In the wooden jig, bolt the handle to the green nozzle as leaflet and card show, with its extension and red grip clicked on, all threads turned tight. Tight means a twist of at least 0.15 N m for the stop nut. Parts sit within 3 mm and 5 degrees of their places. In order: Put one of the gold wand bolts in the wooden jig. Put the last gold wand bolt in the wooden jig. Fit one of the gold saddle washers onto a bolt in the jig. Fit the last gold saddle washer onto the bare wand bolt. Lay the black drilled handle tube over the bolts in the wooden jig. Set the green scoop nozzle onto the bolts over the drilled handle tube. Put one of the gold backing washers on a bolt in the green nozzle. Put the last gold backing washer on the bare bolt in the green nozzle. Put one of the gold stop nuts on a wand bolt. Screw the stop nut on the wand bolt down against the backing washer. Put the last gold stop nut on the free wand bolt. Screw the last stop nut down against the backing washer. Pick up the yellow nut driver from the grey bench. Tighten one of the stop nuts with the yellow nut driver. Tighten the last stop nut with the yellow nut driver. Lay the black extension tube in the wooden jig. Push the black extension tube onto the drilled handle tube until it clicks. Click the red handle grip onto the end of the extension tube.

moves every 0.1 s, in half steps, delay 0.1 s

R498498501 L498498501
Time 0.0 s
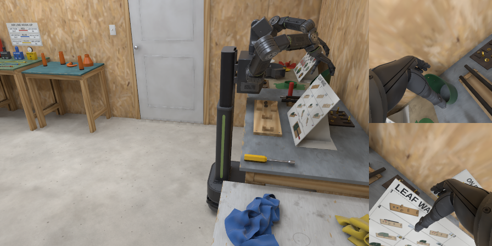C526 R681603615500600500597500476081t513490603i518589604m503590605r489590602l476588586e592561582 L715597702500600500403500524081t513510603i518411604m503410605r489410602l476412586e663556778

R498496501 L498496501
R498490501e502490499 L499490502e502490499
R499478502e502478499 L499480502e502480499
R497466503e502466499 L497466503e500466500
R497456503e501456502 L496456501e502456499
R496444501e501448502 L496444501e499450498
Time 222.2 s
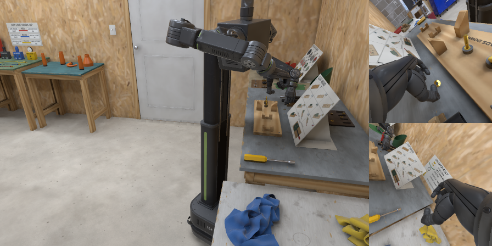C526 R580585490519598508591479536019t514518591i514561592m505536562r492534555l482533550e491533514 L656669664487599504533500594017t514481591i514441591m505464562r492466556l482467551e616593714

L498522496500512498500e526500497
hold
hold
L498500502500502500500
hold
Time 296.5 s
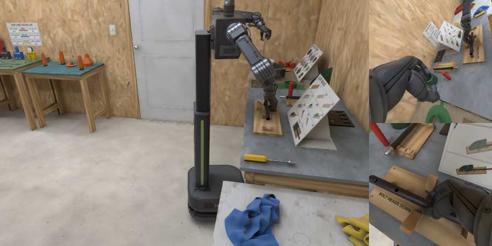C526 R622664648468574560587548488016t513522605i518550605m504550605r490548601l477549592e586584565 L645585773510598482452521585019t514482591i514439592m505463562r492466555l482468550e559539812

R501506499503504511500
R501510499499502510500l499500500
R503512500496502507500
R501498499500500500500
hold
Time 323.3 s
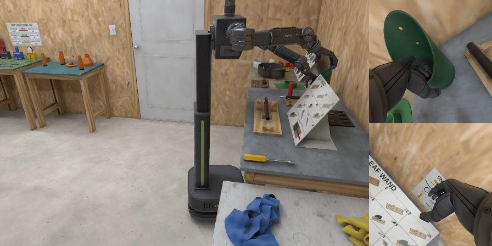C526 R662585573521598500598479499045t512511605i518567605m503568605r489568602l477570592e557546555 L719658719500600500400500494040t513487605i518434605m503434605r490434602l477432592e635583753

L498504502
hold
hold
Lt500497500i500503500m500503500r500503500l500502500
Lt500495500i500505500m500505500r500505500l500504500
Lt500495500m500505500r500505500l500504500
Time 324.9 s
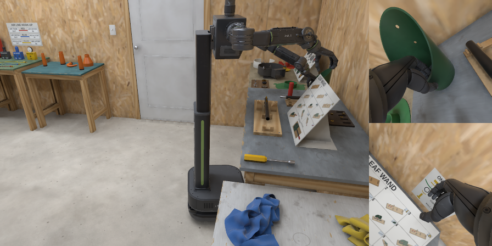C526 R662585573521598500598479499045t512511605i518567605m503568605r489568602l477570592e557546555 L719659719500600500400500494009t513472605i518450605m504450605r490450602l477442592e635584751

Lt500494500i500505500m500505500r500501500
Lt500498499i500505500r500502499
L497498504t502482492i499508496m500503498r500504498l500501500
Lt505467481i499516491m500507495r501506497l500502500
Lt507458470i498520487m501510493r501507497l500503500
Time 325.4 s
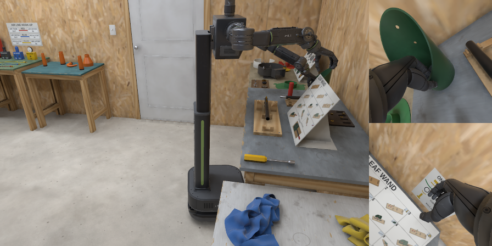C526 R662585573521598500598479499045t512511605i518567605m503568605r489568602l477570592e557546555 L719659719500600500400500494000t512468605i517457606m503456605r489452603l477441592e635584751

L498498502500500500500t507460472i499521487
Lt506462473i499523486m500511494l500503499
Lt503468480i498521489m498509495r500503499
Lt501472485i498518491m497508496
hold
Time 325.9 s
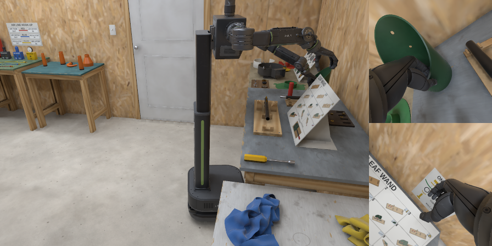C526 R662585573521598500598479499045t512511605i518567605m503568605r489568602l477570592e557546555 L719659719500600500400500495000t515465604i518455605m507456604r490455601l477445591e635584751

hold
L495486503
L495472503
L497462504
L498464502
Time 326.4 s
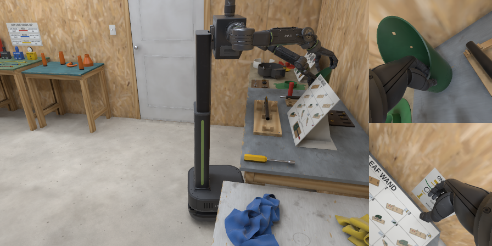C526 R662585573521598500598479499045t512511605i518567605m503568605r489568602l477570592e557546555 L719657719500600500400500494000t514465604i519455605m505456604r489454602l477446591e635583753

L498474502
Lt502469481i497521489m499509495r501504498
Lt502466477i497523486m500510494r501505498l500501500
Lt503463474i497526485m500511494
Li497526484
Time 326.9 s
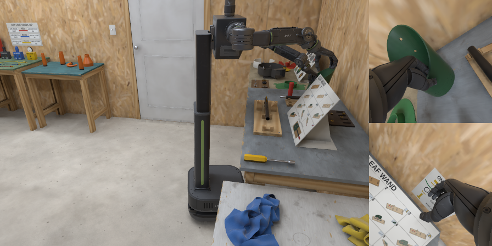C526 R662585573521598500598479499045t512511605i518567605m503568605r489568602l477570592e557546555 L719653719500600500400500494000t514464604i518454606m504456605r490454602l477446591e635581755

Lm497512493l501501500
L492486500498498502500
L485466495491496502500
L473448484482490507500
L460442476473486511500
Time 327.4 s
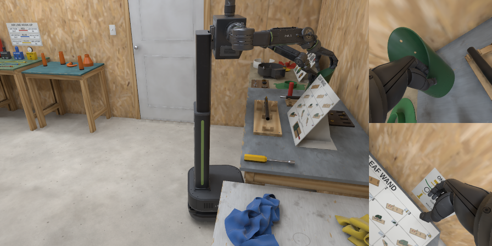C526 R662585573521598500598479499045t512511605i518567605m503568605r489568602l477570592e557546555 L718651718499600498400499494000t515463603i518454606m504456605r490455602l477447591e635580757

L451440470467482514500t502465475m501511493r501505498e491480545
L446440465464480515500e487484544
L444440462462480517500e488484540
L442442462464480517500
L442444462465480519500t501465476i498528483m503510494r500504498
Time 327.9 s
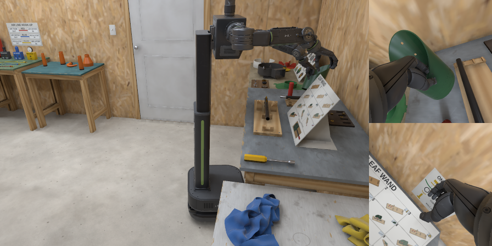C526 R662585573521598500598479499045t512511605i518567605m503568605r489568602l477570592e557546555 L708639711491597475402487482000t515463603i518453606m501457604r490455602l477447591e633577767

L441446461465480521500
L437448459467478524500
L433452458467478524500
L431456459469480524500
L429460459470480527500
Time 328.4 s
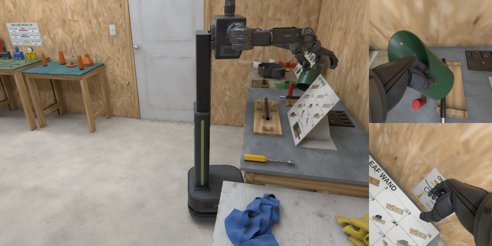C526 R662585573521598500598479499045t512511605i518567605m503568605r489568602l477570592e557546555 L696627701483585450410467473000t514463603i517453606m501457604r490456601l477447591e630576773

L425466456472480529500t500466477e491504513
L423472456472480529500e492506511
L419476455473480531500e490510510
L417482457475480532500e488514508
L413488456477480534500
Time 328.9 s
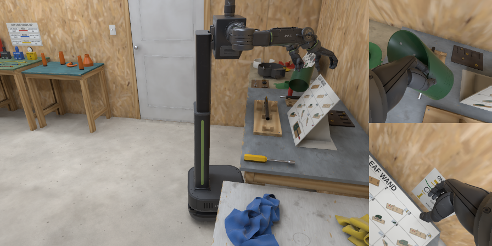C526 R662585573521598500598479499045t512511605i518567605m503568605r489568602l477570592e557546555 L680620691477569431423443469000t514463603i517453606m501457604r490456601l477447591e627577776

L411492455477480534500t499466477i498529482m503511494
L409494455478480536500
L410496453480482537500
L410496451482482539500
L411494447484484540500
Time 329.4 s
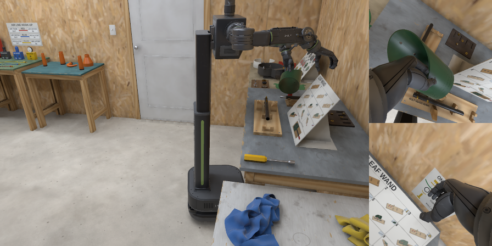C526 R662585573521598500598479499045t512511605i518567605m503568605r489568602l477570592e557546555 L662618680474550417445422470000t514463603i517453606m503457604r490456601l477447591e624582777

L411492445486484540500e500524478
L412490443488484540500e506522473
L414488440492484541500
L415484436494486542500t498467478m502511493
L418488432494486542500
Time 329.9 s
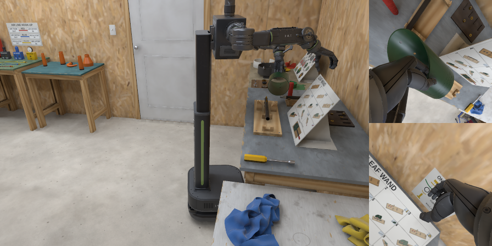C526 R662585573521598500598479499045t512511605i518567605m503568605r489568602l477570592e557546555 L643616668473533410475407473000t514463603i518453606m503457605r490455602l477447591e624588772

L420500433496488540500
L434520446497490534500m503512492
L456544467498494520500
L478548487
L492532498m501511493
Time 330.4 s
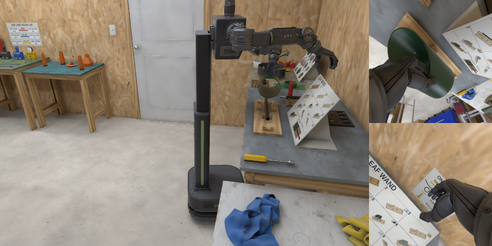C526 R662585572521598500598479499045t512511605i518567605m503568605r489568602l477570592e557546555 L628618655473523407502403475000t514463603i518454606m504456604r490455602l477447591e624595762

hold
hold
L498500502i498529481m503513492
hold
L498500502
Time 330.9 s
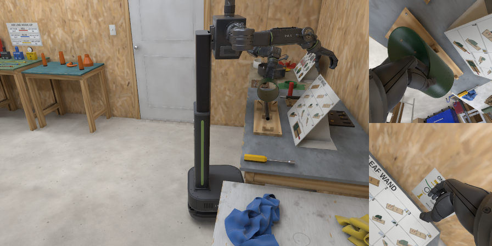C526 R662585573521598500598479499045t512511605i518567605m503568605r489568602l477570592e557546555 L628622654473523406503403475000t513463603i518454605m501456604r489455602l477447591e623598762

L500510502
L500520502500498498500
L500528502503498496500
L500528502503496495500
L500520502
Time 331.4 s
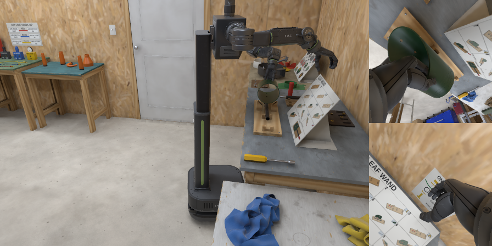C526 R662585573521598500598479499045t512511605i518567605m503568605r489568602l477570592e557546555 L628625654474523406502403475000t513463603i517454605m502456604r490455602l477447591e622599762

hold
hold
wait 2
L499500504
L501504506498500502500
L500508508495500503500
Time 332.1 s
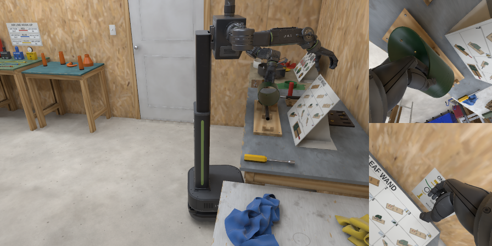C526 R662585573521598500598479499045t512511605i518567605m503568605r489568602l477570592e557546555 L628628654476525406501403474000t513463603i517454605m502456604r490455602l477447591e621600761

L498510508
L499512506
L497512504
L498514502
L498512502
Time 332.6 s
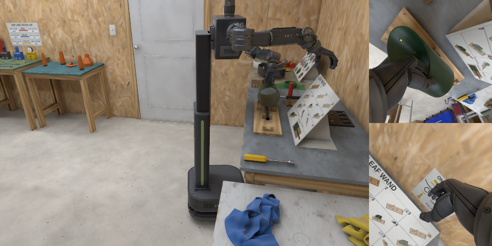C526 R662585573521598500598479499045t512511605i518567605m503568605r489568602l477570592e557546555 L629630655475523406502403476000t513464603i517454605m502456604r489454602l477447591e620601763

L498512502
L497512504
L497510504
hold
L497498504
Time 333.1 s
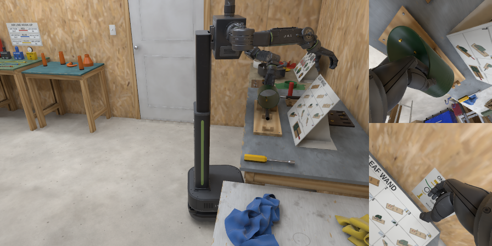C526 R662585573521598500598479499045t512511605i518567605m503568605r489568602l477570592e557546555 L628633654475522406502403476000t513464604i517454605m502457604r490455602l477447591e619602762

L499496504
hold
hold
hold
hold
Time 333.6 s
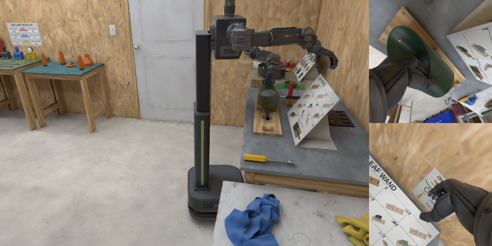C526 R662585573521598500598479499045t512511605i518567605m503568605r489568602l477570592e557546555 L629633654476523406502403476000t513464604i517454605m502457604r490455602l477447591e619602762

Lt498473485i499523487m502510494r500503499
Lt499490496i500508497m501503498r500501500
Lt500501500i500499500m500499500r500499500l500499500
Lt500501500i500499500l500498500
Lt499502500i500499500m500498500r500498499l500497500
Lt499502500i500499500r500498500l500497500
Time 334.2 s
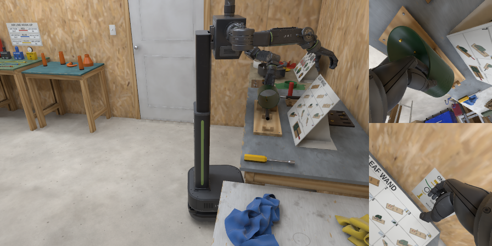C526 R662585573521598500598479499045t512511605i518567605m503568605r489568602l477570592e557546555 L629633654476523406502403476001t514466604i517452606m502455605r489453602l477446591e619602762

Lt499506500i500495500m500494500r500495500l500494500
Lt500512500i500488499m500489500r500491500l500489501
Lt500513500i500486499m501487500r500488500l500489501
Li500492499l500493500
Li500498500l500498500
Lt500502500l500502500
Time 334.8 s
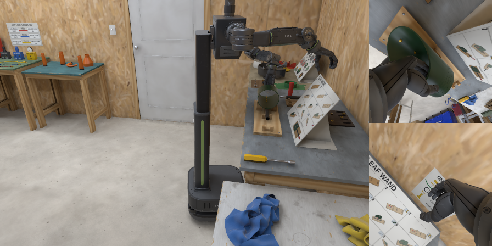C526 R662585573521598500598479499045t512511605i518567605m503568605r489568602l477570592e557546555 L629633655475523406502403476027t513479604i517438605m503441605r489441602l477433592e619602762

Ll500503500
Ll500504500
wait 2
L505494527
L511488555499504496500
L522482582497520483500
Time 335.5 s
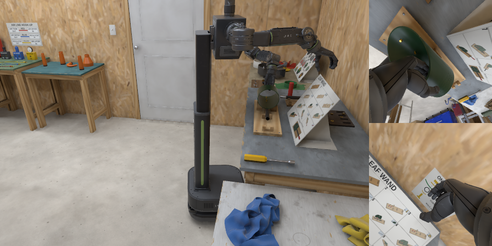C526 R662585573521598500598479499045t512511605i518567605m503568605r489568602l477570592e557546555 L629633655475523406502403476029t513481604i517439605m503440605r489439602l477437592e619601763

L529482596496536469500
L537482601494550458500
L538482604493556452500
L540482604494558450500
L540482604494558450500
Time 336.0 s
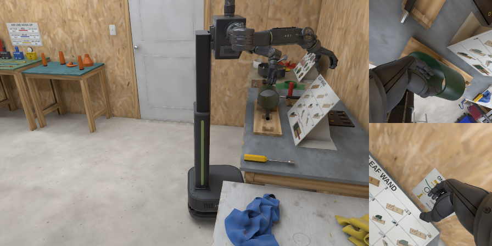C526 R662585573521598500598479499045t512511605i518567605m503568605r489568602l477570592e557546555 L635630675458528414476405482029t513481604i517439605m503440605r489439602l477437592e617593778

L538484604493558452500
L538484604493558452500
L538482604494558450500
L538482604494558450500
L536482603494556450500e476460540
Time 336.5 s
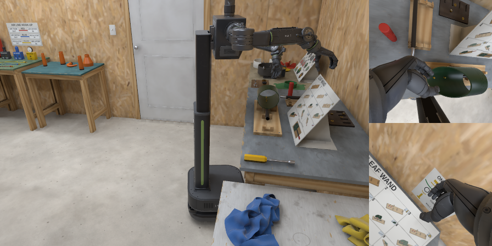C526 R662585573521598500598479499045t512511605i518567605m503568605r489568602l477570592e557546555 L643627698438544435439421505029t513481604i517439605m503440605r489439602l477437592e612584790

L536482603494556450500
L536482605496556448500
L534482605498556449500
L532484602498556449500
L532484602499554447500
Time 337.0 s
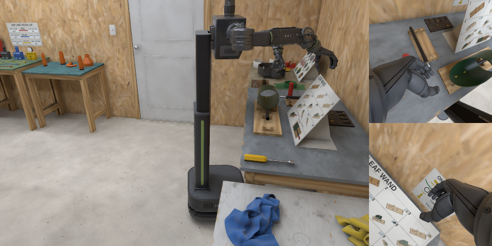C526 R662585573521598500598479499045t512511605i518567605m503568605r489568602l477570592e557546555 L652624721436566460423448537029t513481604i517439605m503440605r489439602l477437592e606577798

L530484602501554447500
L530484602503554445500
L528482602503554445500
L529482600505552444500
L527484599508550442500
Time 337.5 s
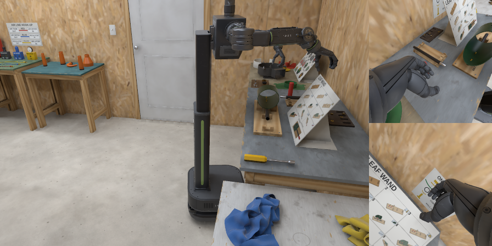C526 R662585573521598500598479499045t512511605i518567605m503568605r489568602l477570592e557546555 L660621743456588482429478567029t513481604i517439605m503440605r489439602l477437592e599572803

L527486599510550443500
L527486597512548443500
L524486591513544447500
L515490564510530463500
hold
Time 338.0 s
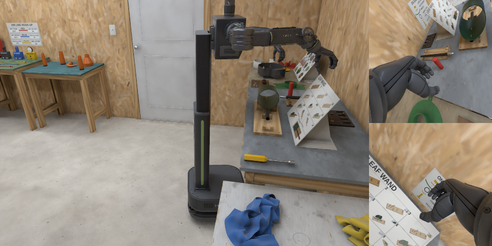C526 R662585573521598500598479499045t512511605i518567605m503568605r489568602l477570592e557546555 L667618764492600497453498588029t513481604i517439605m503440605r489439602l477437592e591567807

hold
hold
L498498500
hold
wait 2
B503496493
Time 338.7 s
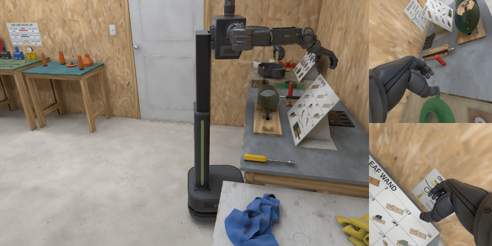C526 R662585573521598500598479499045t512511605i518567605m503568605r489568602l477570592e557546555 L669618769500600500459500591029t513481604i517439605m503440605r489439602l477437592e590567808

B507489482
B511481469
B515473457
B519466446
B523460437
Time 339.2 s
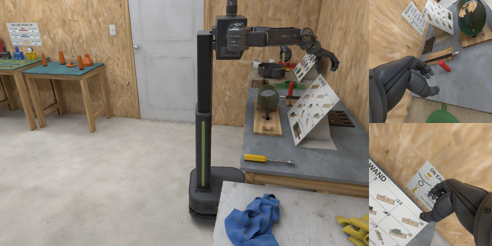C526 R656584557521598497597479491045t512511605i518567605m503568605r489568602l477570592e551546547 L679618752500600500467500594029t513481604i517439605m503440605r489439602l477437592e605567796

B525456430
B525453426
B526451424
B526451423
B525453426
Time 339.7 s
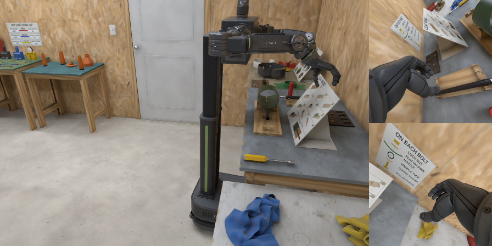C526 R631585508519598492592479466045t512511605i518567605m503568605r489568602l477570592e526546526 L704618690500600500493500600029t513481604i517439605m503440605r489439602l477437592e643566753

B524456431
B522461438
B519467446
B515473457
B511481469
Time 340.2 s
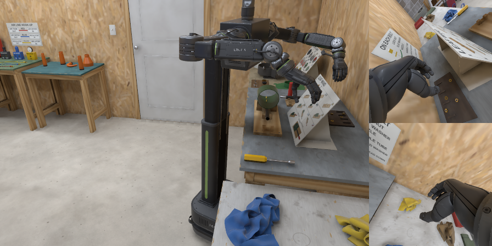C526 R595585468517598488580479444045t512511605i518567605m503568605r489568602l477570592e498546514 L711617627500600501517499598029t513481604i517439605m503440605r489439602l477437592e668566705

B506489482
hold
hold
hold
hold
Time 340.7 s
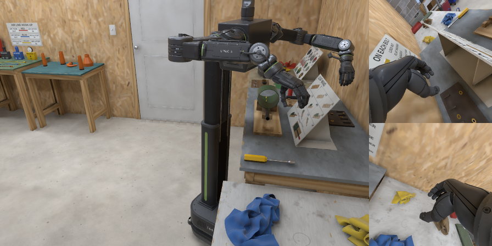C526 R585585462516598487577479439045t512511605i518567605m503568605r489568602l477570592e491546511 L710617612500600500523500597029t513481604i517439605m503440605r489439602l477437592e672566692

hold
hold
hold
hold
hold
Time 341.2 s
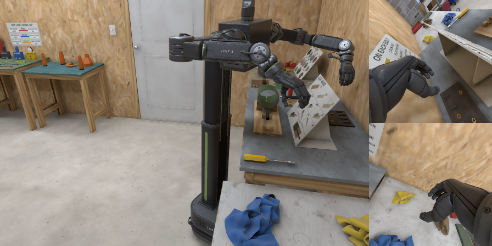C526 R585585461516598487577479439045t512511605i518567605m503568605r489568602l477570592e491546511 L710618612500600500523500597029t513481604i517439605m503440605r489439602l477437592e672567692

hold
hold
hold
hold
Lt500503501i500497501m500501500
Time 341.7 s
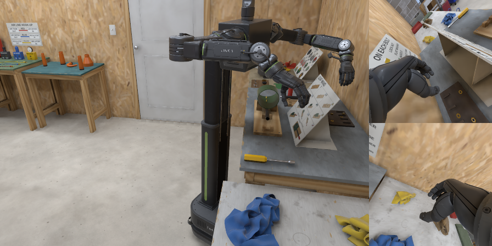C526 R585585462516598487577479439045t512511605i518567605m503568605r489568602l477570592e491546511 L710618613500600500523500597029t513481604i517439605m503440605r489439602l477437592e672567692

Lt500510502i499489502m501512492r501508496l500503499
Lt500520501i497479501m501521478r501520485l503517494
Lt500524499i496476498m501520467r502526468l505528479
Lt500520497m501512470r502518460l505525465
Li498492497r501508472l502513468
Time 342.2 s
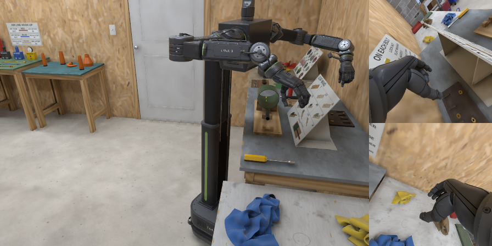C526 R585585462516598487577479439045t512511605i518567605m503568605r489568602l477570592e491546511 L710618613500600500523500597047t513499606i515419607m504460584r490459586l480455585e672567692

Lm501502493l500502481
Lm500500495l500500494
Lr500500498
Lr500499497l501500497
Ll500499498
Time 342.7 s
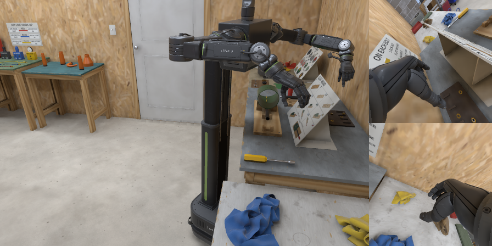C526 R585585462516598487577479439045t512511605i518567605m503568605r489568602l477570592e491546511 L710618613500600500523500597059t513511603i513415605m505464563r491467558l482468553e672567692

Ll500500498
Ll500500499
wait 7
L505520502492502502500t500493501i499502500
L513544500484504503500t500489499i499507497
L521576503476508505500t500486494i500511491
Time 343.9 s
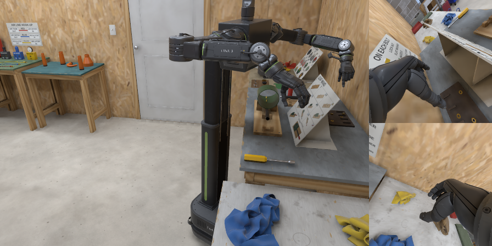C526 R585585462516598487577479439045t512511605i518567605m503568605r489568602l477570592e491546511 L710618613500600499524501597058t513510603i513415605m505464563r491466556l482467550e672567692

L528598506476508505500t500486487i500509489
L529618510479506503500t500489488i501509488
L526628512485504501500t501489492i501510493
L505634506497500499500t501490497i501510496
L484634499509496496500t501495499
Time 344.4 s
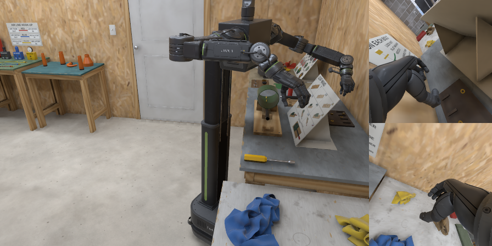C526 R585585462516598487577479439045t512511605i518567605m503568605r489568602l477570592e491546511 L716639613495599484528517594028t513489591i513433592m505464563r491466556l482467550e672579685

L463626493522494494500t500497500i500505500e493540472
L455614491527492491500e495526480
L462596492525494492500
L475576494517496494500t500498500i500501500
L488548499
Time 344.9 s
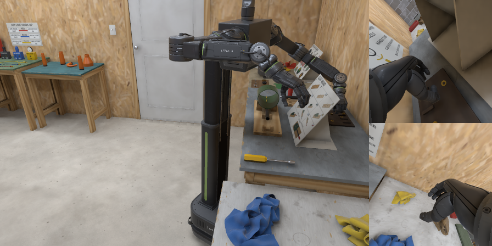C526 R585585462516598487577479439045t512511605i518567605m503568605r489568602l477570592e491546511 L710666612499600496525504597018t514483590i514441591m505464563r491466556l482467550e670588679

hold
L498506501t500498499i500504499m500500499r500500499
Lt500499500i500501500m501500500r501500500
Lt500497499i500503499m500500499r500500499
Lt501500501i500498501m500500501r500500501
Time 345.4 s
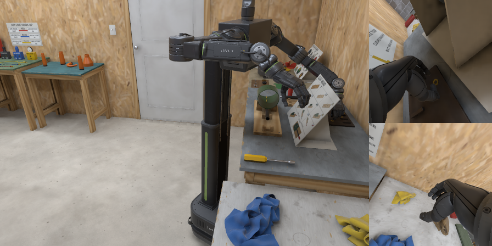C526 R585585462516598487577479439045t512511605i518567605m503568605r489568602l477570592e491546511 L709672612500600500524500597014t514480590i514443591m505464562r492466555l482467550e670591676

L498500501
L498506501500498500500
L498510501t500501500
L498510501
L498510501m500500499
L499510503
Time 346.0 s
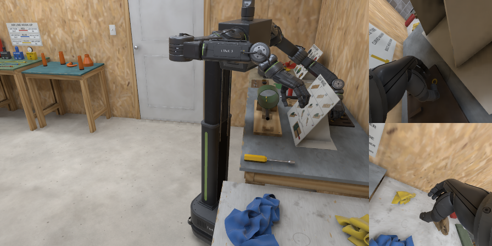C526 R585585462516598487577479439045t512511605i518567605m503568605r489568602l477570592e491546511 L709673612500600500523500597015t514480591i514441592m505464563r492466556l482467550e670592676

L499512503
L499512503
L498512501
L498510501
L498508501
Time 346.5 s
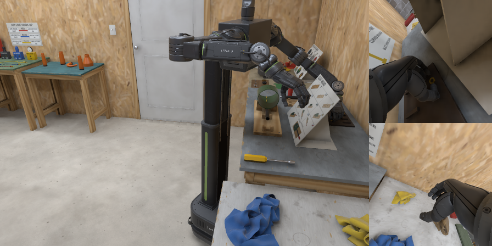C526 R585585462516598487577479439045t512511605i518567605m503568605r489568602l477570592e491546511 L709676612500600500523500597015t514480591i514441592m505464562r492466556l482467550e669593674

L498498501
L499498503
hold
hold
Li499499500
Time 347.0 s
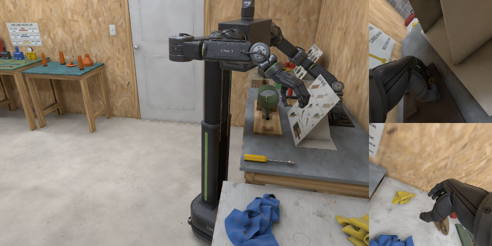C526 R585585461516598487577479439045t512511605i518567605m503568605r489568602l477570592e491546511 L709676612500600500523500597015t514480591i514441591m505464562r492466556l482467550e669594674

hold
Lt500499500i500501500
Lt500495500i500505500
hold
Li500505500
Lt500498500i500505500
Li500505500
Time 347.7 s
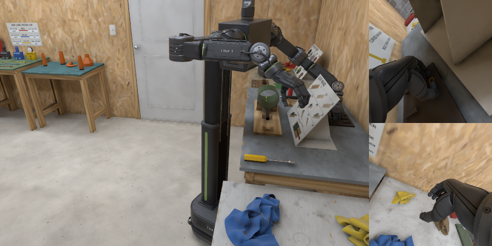C526 R585585461516598487577479439045t512511605i518567605m503568605r489568602l477570592e491546511 L709676612500600500523500597008t514475591i515446592m505464562r492466556l482467550e669593674

Lt500498500i500505500
Lt500497500i500505500
Lt500497500i500505500
Lt500501499i500501499
Lt501498498i501503498m500500499r500500498l500500499
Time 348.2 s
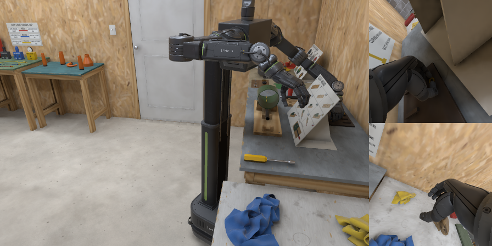C526 R585585461516598487577479439045t512511605i518567605m503568605r489568602l477570592e491546511 L709676612500600500523500597004t514474591i515451592m505464562r492466556l482467550e669593674

L499502503t501496497i501504497m500500497l501500498
Lr500500497
L498502501t500495498m500500497l501500498
Lm500500497r500500498l500500498
Lr500500498l500500498
Lm500500497r500500498l500500498
hold
